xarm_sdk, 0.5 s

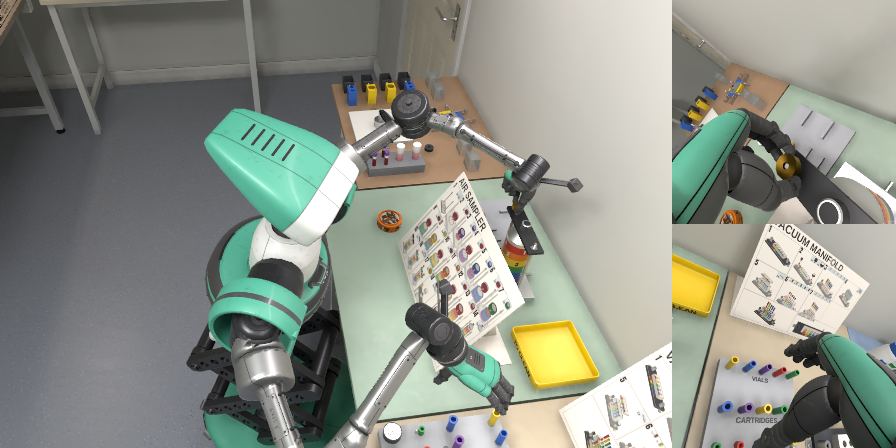R 475 -214 248, 0 0 -100, 100 0 0, 96, tips 15 -12 123, 21 106 124, 4 106 125, -13 107 122, -28 104 102. L 559 343 220, 0 1 -100, -5 -100 0, 23, tips 15 -28 124, 24 -66 126, 6 -67 125, -10 -41 65, -21 -39 59. Base. Camera 336 -745 1188, -16 67 -72, 97 25 2
right.set_servo_cartesian([475.0, -213.7, 247.7, -179.8, 0.0, 89.9])
right.set_gripper_position(850)
right.move_thumb(14.9, -12.0, 123.1)
right.move_index(21.1, 105.6, 124.2)
right.move_middle(4.0, 106.3, 125.3)
right.move_ring(-12.5, 106.7, 121.6)
right.move_little(-28.1, 104.4, 102.2)
left.set_servo_cartesian([559.5, 343.5, 220.5, -179.7, 0.1, -2.9])
left.set_gripper_position(205)
left.move_thumb(15.4, -28.1, 124.3)
left.move_index(24.3, -65.6, 126.0)
left.move_middle(6.2, -66.7, 125.3)
left.move_ring(-10.3, -40.8, 64.9)
left.move_little(-21.3, -39.4, 58.5)
base.move(0.0, 0.0, 0.0)

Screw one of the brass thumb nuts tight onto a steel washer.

right.set_servo_cartesian([474.9, -213.8, 247.8, -179.8, 0.0, 89.9])
left.set_servo_cartesian([557.7, 343.5, 219.8, -180.2, 0.4, -36.7])
left.set_gripper_position(66)
left.move_thumb(16.8, -43.1, 120.3)
left.move_index(22.8, -55.1, 123.0)
left.move_middle(6.3, -58.5, 122.3)
left.move_ring(-10.1, -40.7, 58.8)
left.move_little(-21.0, -39.7, 53.6)
